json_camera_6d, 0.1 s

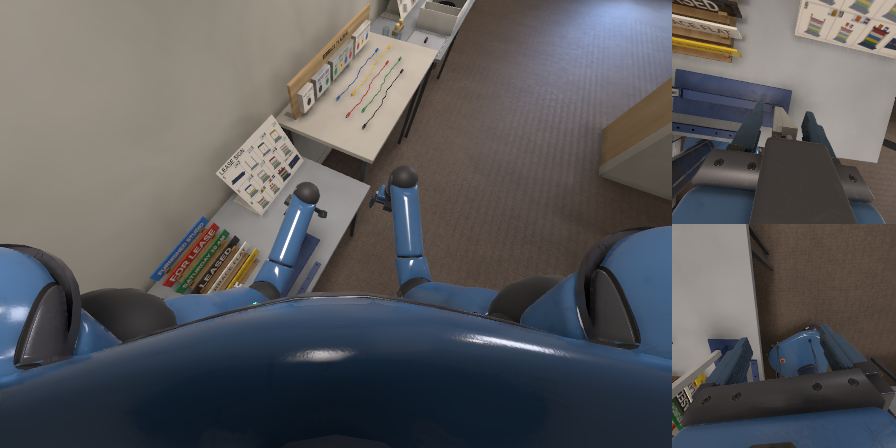R 184 -61 843, -2 30 95, 94 32 -8, 94. L -170 -42 872, -37 21 90, 47 -80 38, 56. Base. Camera 1049, 0 -43 -90
{"right": {"position": [0.184, -0.061, 0.843], "rotation": [0.330, -0.899, 0.288, 0.944, 0.321, -0.080], "gripper": 0.094}, "left": {"position": [-0.170, -0.042, 0.872], "rotation": [-0.801, -0.565, -0.197, 0.470, -0.798, 0.378], "gripper": 0.056}, "base": [0.000, 0.000, 0.000]}

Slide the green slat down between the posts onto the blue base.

{"right": {"position": [0.184, -0.060, 0.843], "rotation": [0.330, -0.899, 0.288, 0.944, 0.321, -0.080], "gripper": 0.094}, "left": {"position": [-0.162, -0.047, 0.852], "rotation": [-0.801, -0.567, -0.193, 0.474, -0.797, 0.375], "gripper": 0.056}, "base": [0.000, 0.000, 0.000]}
